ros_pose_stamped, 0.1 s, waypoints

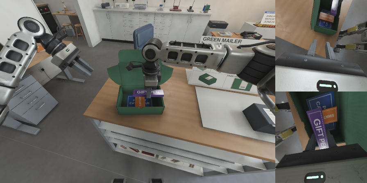R 444 -50 974, -1 0 -100, 100 0 -1, 34. L 491 222 1061, -1 -62 -79, -100 0 2, 29. Base. Head 0 47. Camera 120 0 1326, 68 0 -73, 0 -100 0
right_pose: {position: {x: 0.4435, y: -0.0504, z: 0.9735}, orientation: {x: -0.706, y: -0.708, z: 0.004, w: 0.002}}
right_gripper: {position: 0.0341}
left_pose: {position: {x: 0.4910, y: 0.2223, z: 1.0612}, orientation: {x: 0.671, y: -0.666, z: 0.225, w: 0.236}}
left_gripper: {position: 0.0289}
base: {forward: 0.0000, left: 0.0000, turn_left: 0.000}
head: {pan: 0.001, tilt: 0.819}

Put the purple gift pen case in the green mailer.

right_pose: {position: {x: 0.4554, y: -0.0154, z: 0.9705}, orientation: {x: -0.706, y: -0.708, z: 0.001, w: 0.002}}
right_gripper: {position: 0.0241}
left_pose: {position: {x: 0.4913, y: 0.2215, z: 1.0612}, orientation: {x: 0.671, y: -0.666, z: 0.225, w: 0.237}}
base: {forward: 0.0003, left: 0.0001, turn_left: 0.001}
head: {pan: -0.002, tilt: 0.802}
